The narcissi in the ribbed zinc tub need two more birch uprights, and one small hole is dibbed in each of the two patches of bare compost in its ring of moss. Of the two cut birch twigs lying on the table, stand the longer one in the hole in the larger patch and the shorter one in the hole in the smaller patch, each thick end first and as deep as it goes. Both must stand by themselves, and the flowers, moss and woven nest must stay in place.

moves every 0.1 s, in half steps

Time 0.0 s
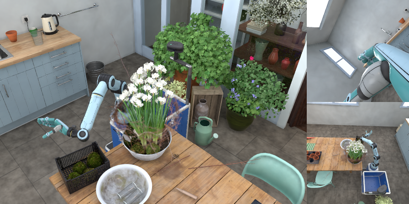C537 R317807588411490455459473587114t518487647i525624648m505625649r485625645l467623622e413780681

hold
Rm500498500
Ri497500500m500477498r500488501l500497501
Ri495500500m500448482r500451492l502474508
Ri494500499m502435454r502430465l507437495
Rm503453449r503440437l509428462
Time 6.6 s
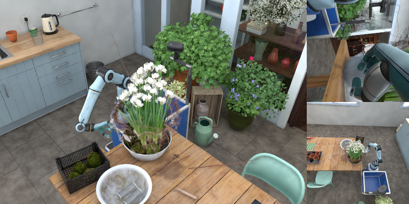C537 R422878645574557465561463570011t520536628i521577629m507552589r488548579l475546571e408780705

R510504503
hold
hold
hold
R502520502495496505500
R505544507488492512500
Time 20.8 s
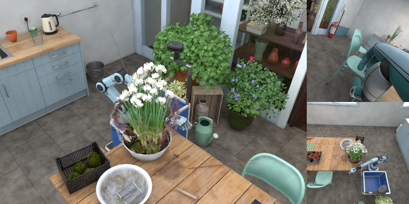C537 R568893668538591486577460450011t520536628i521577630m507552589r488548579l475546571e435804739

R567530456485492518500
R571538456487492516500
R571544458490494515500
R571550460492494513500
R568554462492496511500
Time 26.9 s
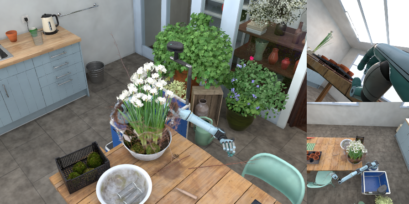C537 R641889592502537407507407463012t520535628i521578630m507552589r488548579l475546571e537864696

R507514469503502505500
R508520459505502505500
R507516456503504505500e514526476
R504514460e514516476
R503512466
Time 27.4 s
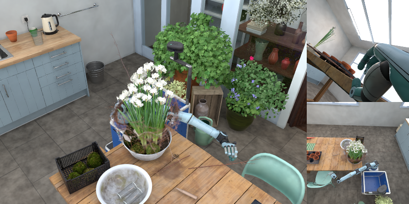C537 R642892584499540408509409461014t520534628i521579630m507552589r488548579l475546571e539869692

R501510468
R500508472
R500508474
R499506480
R500506484
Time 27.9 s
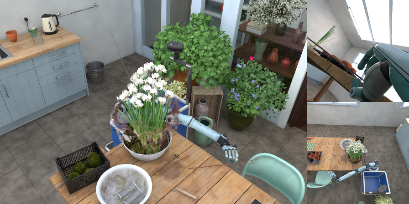C537 R642894578499539408509409461014t520534628i521579630m507552589r488548579l475546571e540874688

hold
hold
hold
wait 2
Rt500503500i500497500
Rt500504500i500495500
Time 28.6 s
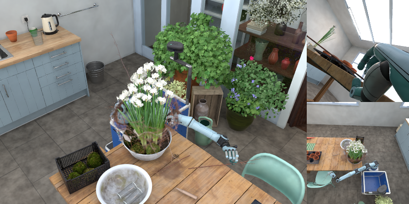C537 R642894577499539408509408461012t520535628i521578630m507552589r488548579l475546571e540875688

Ri500495500
Ri500495500
Rt500501500i500495500
Rt500501500i501495500
Rt500502501i501495500
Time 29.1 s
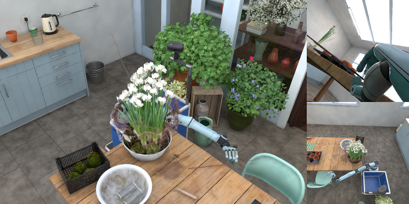C537 R642894577499539408509408461005t520538628i522570630m507552589r488548579l475546571e540875688

Rt500503501i501495500
Rt500504500i500495500
Rt500504500i500495500
Rt500504500i500495500
Rt500504500
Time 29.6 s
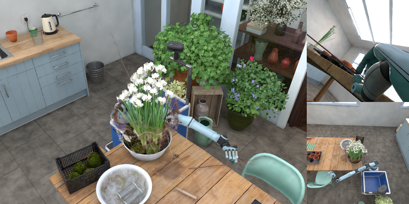C537 R642894577499539408509408461000t520544629i522563631m507552589r488548579l475546571e540875688

Rt500505499
Rt500505499
Rt501501499i501497498m500500499r500500499l500500499
Rt501503497i501494496m500500497r500500497l500500497
Rt501506496i502491495m500500496r500500496
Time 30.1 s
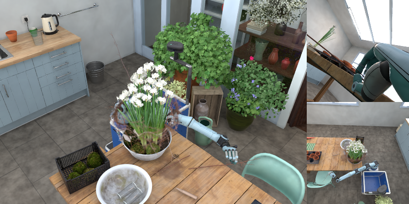C537 R642894577499539408509408461000t521545628i522562630m507552587r488548577l475547569e540875688

Rm500500496l501501497
Rt501508496m500500496r500500496l501501497
Rm500500496l501501497
Rm500500496r500500497l500500497
Rm500500496r500501497l500500497
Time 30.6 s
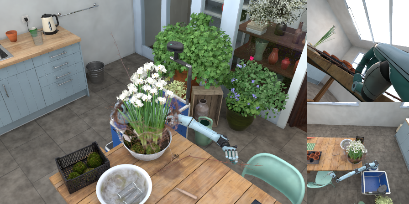C537 R642894577499539408509408461000t521546628i523561630m507552580r488548572l475548565e540875688

hold
Rm500500496r500501497l500501497
hold
R500498500t501509496i501492495m500501498r500501498
R500490500t502515492i502487491r499502499l500501499
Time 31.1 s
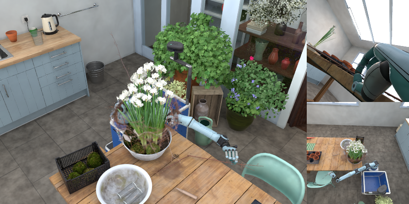C537 R642894577499539408509408461000t521546628i523561630m508552576r489549568l474549562e540875688

R502482502502500498500t502518489i503484488r499502499
R513470508509496495500t503519489i504483488m500501499r499502499
R526462516517494493500r500501499
R542458529528490492500r500501499
R553462538538488492500
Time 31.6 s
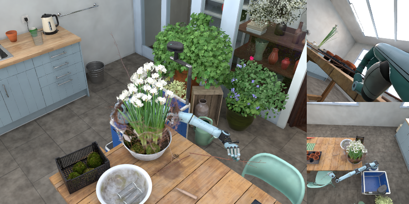C537 R647888580504549413507413451000t521546628i523561630m508553575r488551567l474549561e541869689

R558468547544484492500
R557478549545484495500
R553486552547482497500
R548494556547482497500
R544496559547480499500
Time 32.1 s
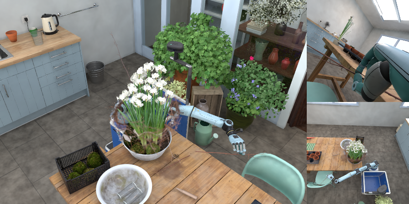C537 R659886592515574434511433427000t521546628i523561630m508553575r488551567l474549561e543857693

R539498561546480501500
R535498564544478503500
R531498565544478503500
R524498568544478505500
R516498571545476507500
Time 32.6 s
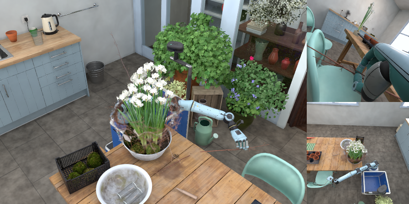C537 R666887607521591464525459412000t521546628i523561630m508553575r488551567l474549561e542847694

R509498574543476509500
R503498575543476511500
R497500576543474513500
R490500577540474514500
R484498579540472516500
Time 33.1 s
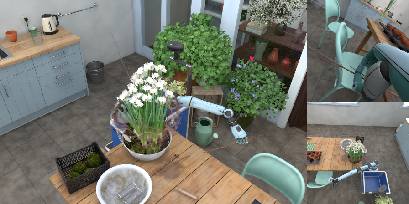C537 R666888624517598496543489410000t521546628i523561630m508553575r488551567l474549561e540838695

R478500580540472518500
R470500578537472520500
R464502579537470520500
R458502579535470522500
R452502578533470523500
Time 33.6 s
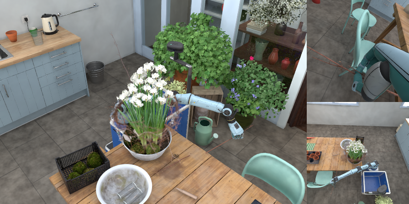C537 R659888643501597523560518422000t521546628i523561630m508553575r488551567l474549561e537832694

R446500575530470527500
R443502572530470529500
R437504567530468529500
R436502563528468530500
R432502559526468530500
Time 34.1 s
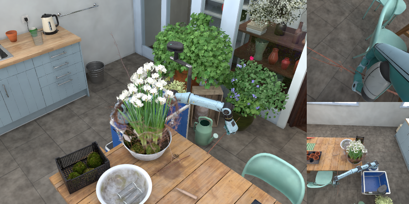C537 R646888658476589539569544443000t521546628i523561630m508553575r488551567l474549561e536830694

R429502554523468532500
R426504547521466534500
R425504543521466534500
R424504537519466535500
R420502532517466535500
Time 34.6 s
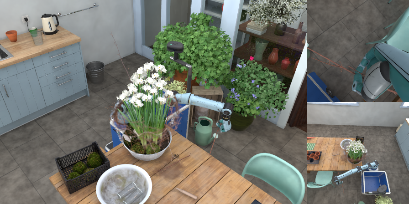C537 R630888668448574542568566468000t520546628i523561630m508553575r488551567l474549561e537831694

R417504528515466537500
R414504521513466536500
R411504515511466536500
R410502507508466538500
R409502498506466537500
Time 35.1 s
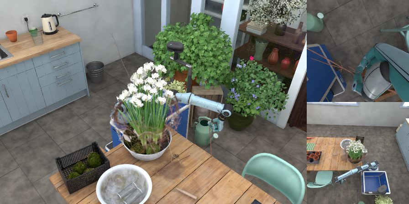C537 R611887672423555531555583489000t520546628i523561630m508553575r488551567l474549561e537830695

R406502490505464537500
R404502481505464537500
R401500475503464537500
R397500462501464536500
R394498452499464536500
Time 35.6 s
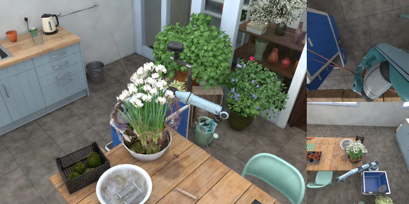C537 R590887666406533511534594503000t520546628i522561630m508553575r488551567l474549561e534824697

R394502439497464534500
R397508432495466532500
R404516429494468527500
R415524431494472523500
R436534444495478517500
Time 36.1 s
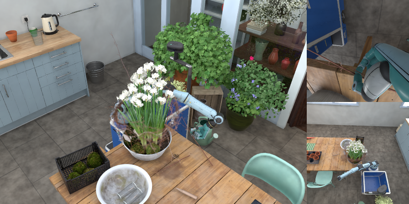C537 R569889651402514489513599506000t520546628i522561630m508553575r488551567l474549561e529818695

R457538461496486512500
R477534478
R489524490
hold
R498506500498498500500
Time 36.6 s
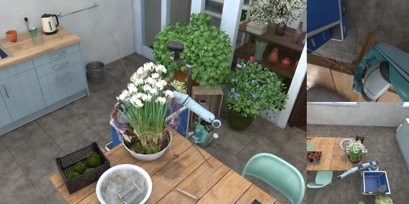C537 R565894647402510484509599506000t520546628i522561630m508553575r488551567l474549561e528819694

hold
R500500500
hold
hold
Rt502510495i502490494
Rt501500500i500499500
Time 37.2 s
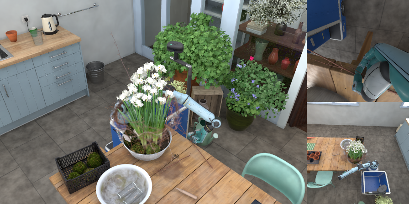C537 R565894647402510483509599505000t521546628i523561630m508553575r488551567l474549561e528818694

Rt500499500i500501500
hold
Rt500499500i500501500
Rt500498500i500502500
Rt500495500i499505500m500500501r500500501
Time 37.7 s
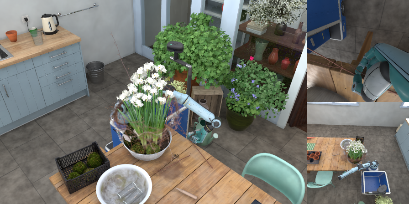C537 R565894647402510483509599505000t521544628i523563631m508553575r488551567l474549561e528818694

Rt500492500i498510500m500499506r500500504l501498504
Rt500490500i498512499m500498509r500497507l500499504
Rt499489501i498512499m500497506r500499504l501498507
Rt499489500i499511499m500498505r500497505
Rt499490500i499510500m500501505r500498504l501499505
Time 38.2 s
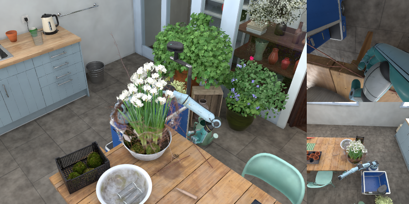C537 R565894647402510483509599505019t520529628i520581629m508550584r488548575l475547568e528818694

Ri499507500r500498504l500500502
Rt500498500m500501503l500500502
Rr500501502
Rt500501500m500500501
hold
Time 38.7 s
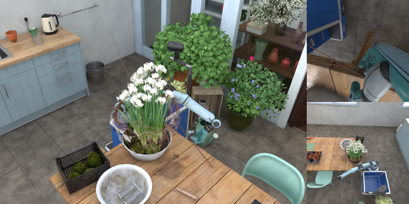C537 R565894647402510483509599505026t520526628i520586630m508552588r488548578l474547571e528818694

hold
hold
R510498501
R520498503
R535496507
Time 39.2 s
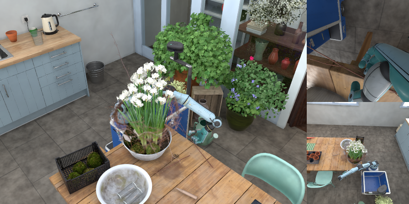C537 R567894647402510483510599505025t520526628i520586630m508552588r488548579l474547571e529819694

R543496509
R551494510
R551494510
R544496507
R532496505
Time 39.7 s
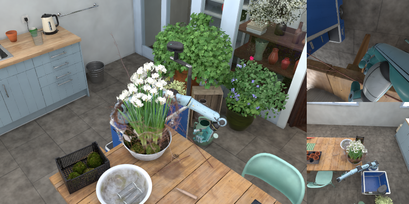C537 R577893649402511483510599505025t520526628i520586630m508552588r488548579l474547571e535828695

hold
hold
hold
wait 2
R502504502500502498500
R505510507503502494500
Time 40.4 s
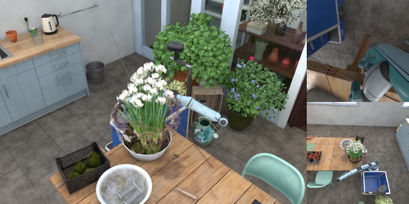C537 R579893650402511484510599505025t520526628i520586630m508552588r488548579l474547571e536830695

R508520513505504491500
R511528522510504485500
R514536528513506480500
R519542537516510476500e488494502
R524548544517512470500e484496502
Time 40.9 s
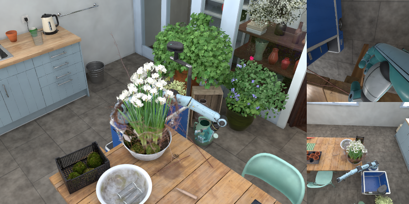C537 R582901655403524489522597513025t520526628i520586630m508552588r488548579l474547571e535829695

R528552553519516466500e479496503
R533552562522520463500e475492504
R540554571524524459500e471492504
R547550580525530457500e467492507
R552546585525534455500e462492508
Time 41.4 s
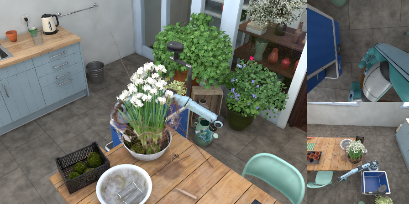C537 R591913671413549509550584522026t520526628i520586630m508552588r488548579l474547571e531829696

R556540587527538454500e458492510
R560532588527542454500e454496511
R562524586527548456500e450498513
R565516581527552458500e447500514
R564508572528554460500e445504516
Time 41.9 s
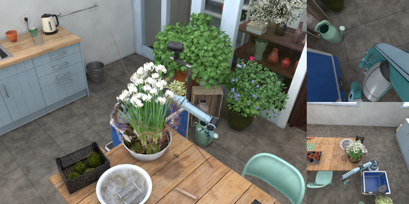C537 R605920690440567543578560515026t520526628i520586630m508552588r488548579l474547571e522829699

R561500564528556462500e443506518
R559494553528556464500e441508517
R554490543527556468500e440510519
R550490532525554471500e442512520
R543488523524554475500e444514520
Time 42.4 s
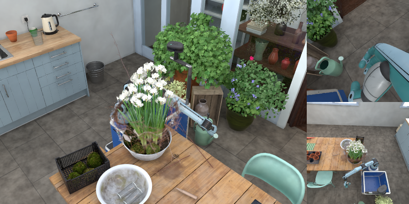C537 R619918702479566572592539492026t520526628i520586630m508552588r488548579l474547571e511831703

R534488513523550479500e446514520
R528488504521548483500e451516519
R522492499519542485500e457514518
R517492496516536488500e461514514
R511496494514530490500e468512513
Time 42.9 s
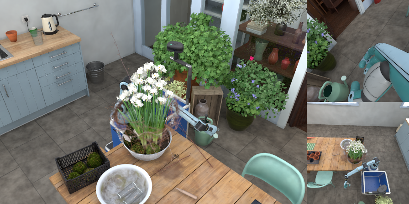C537 R626916703510556582589532468026t520526628i520586630m508552588r488548579l474547571e502834706

R507496493511524494500e474510510
R505498495509518495500
R503498496
R502500498502506498500
hold
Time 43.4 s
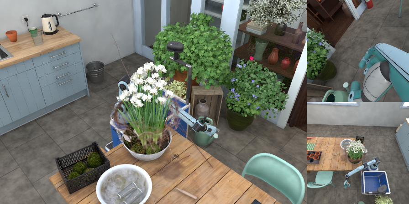C537 R627915702520551584587531461026t520526628i520586630m508552588r488548579l474547571e498835708

hold
hold
R503490505505506497500t500503500i500497500
R507478507509514493500t501505500i501495500e486484510
R503452507516524488500e473462516
R494428501521530483500t500503500i500497500e461440518
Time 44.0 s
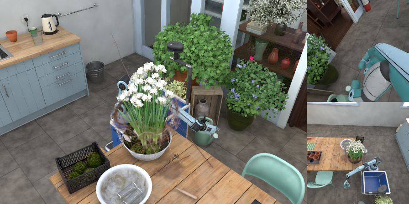C537 R628912703527547584585530456019t520530628i520582630m508552588r488548579l474547571e496833709

R473404492525530480500t500502500i500498500e445424518
R456392485527528480500t499498499e435418518
R440386483527524480500t500503498i501494498m500500498r500500498l501500498e426422521
R431386488525520480500t500501500i500499500m499500500r500499500l501500500e422426523
R422390494523516479500t500502500i500498499m500500499r500500499e419430526
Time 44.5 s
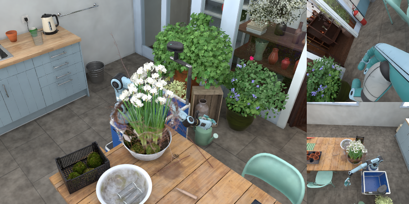C537 R620889701550525583579527445014t520532627i521577629m507552587r488548578l475547570e482817714

R413396503523512479500t500499501i499503501m500500501r500500501l500500501e419432528
R404408518525508482500e416434534
R398420533527506484500i500502501e411446541
R394436549526504488500e410456547
R392454560526500492500e416454546
